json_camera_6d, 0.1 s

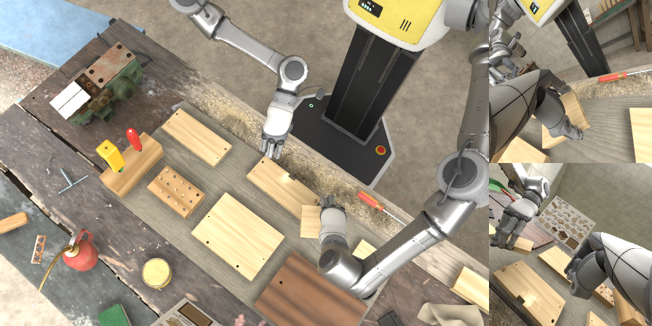R 88 -22 1183, -6 68 73, -36 67 -65, 0, tips 23 48 87, 19 51 134, 6 48 81, -11 43 71. L 243 167 1200, 3 17 98, -6 98 -17, 85, tips 10 -1 134, 25 -103 137, 7 -101 135, -11 -101 132. Base. Camera 2055, 2 -40 -92
{"right": {"position": [0.088, -0.022, 1.183], "rotation": [0.930, 0.303, -0.210, -0.364, 0.666, -0.651], "gripper": 0.000, "thumb": [0.023, 0.048, 0.087], "index": [0.019, 0.051, 0.134], "middle": [0.006, 0.048, 0.081], "ring": [-0.011, 0.043, 0.071]}, "left": {"position": [0.243, 0.167, 1.200], "rotation": [0.998, 0.055, -0.043, -0.061, 0.984, -0.170], "gripper": 0.085, "thumb": [0.010, -0.001, 0.134], "index": [0.025, -0.103, 0.137], "middle": [0.007, -0.101, 0.135], "ring": [-0.011, -0.101, 0.132]}, "base": [0.000, 0.000, 0.000]}

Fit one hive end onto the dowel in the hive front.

{"right": {"position": [0.088, -0.022, 1.183], "rotation": [0.930, 0.304, -0.209, -0.364, 0.666, -0.651], "gripper": 0.000, "thumb": [0.023, 0.048, 0.087], "index": [0.018, 0.052, 0.135], "middle": [0.006, 0.048, 0.080], "ring": [-0.011, 0.043, 0.071]}, "left": {"position": [0.239, 0.158, 1.194], "rotation": [0.996, -0.089, -0.009, 0.087, 0.990, -0.108], "gripper": 0.070, "thumb": [0.013, -0.052, 0.126], "index": [0.023, -0.083, 0.140], "middle": [0.006, -0.086, 0.133], "ring": [-0.011, -0.095, 0.132]}, "base": [0.000, 0.000, 0.000]}
